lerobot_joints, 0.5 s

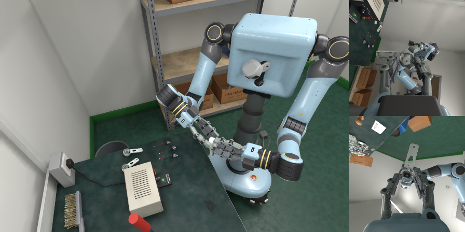R joints 36 5 105 65 -105 -56, 515 -78 345, 18 83 -53, -97 6 -22, 38. L joints 35 -9 86 76 -96 34, 518 -50 341, -6 -99 -13, 8 -14 99, 36. Torso joints 460. Camera 967 66 942, -60 -38 -70, -47 88 -8
{"right_j1.pos": 36.0, "right_j2.pos": 5.3, "right_j3.pos": 105.5, "right_j4.pos": 65.3, "right_j5.pos": -105.5, "right_j6.pos": -56.1, "right_grip.pos": 37, "left_j1.pos": 34.9, "left_j2.pos": -9.3, "left_j3.pos": 85.8, "left_j4.pos": 75.7, "left_j5.pos": -95.7, "left_j6.pos": 33.6, "left_grip.pos": 34, "t1.pos": 459.6}

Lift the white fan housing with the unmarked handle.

{"right_j1.pos": 36.0, "right_j2.pos": 5.4, "right_j3.pos": 105.5, "right_j4.pos": 65.4, "right_j5.pos": -105.5, "right_j6.pos": -56.1, "right_grip.pos": 28, "left_j1.pos": 34.7, "left_j2.pos": -10.1, "left_j3.pos": 86.1, "left_j4.pos": 74.3, "left_j5.pos": -95.5, "left_j6.pos": 33.9, "left_grip.pos": 9, "t1.pos": 459.6}
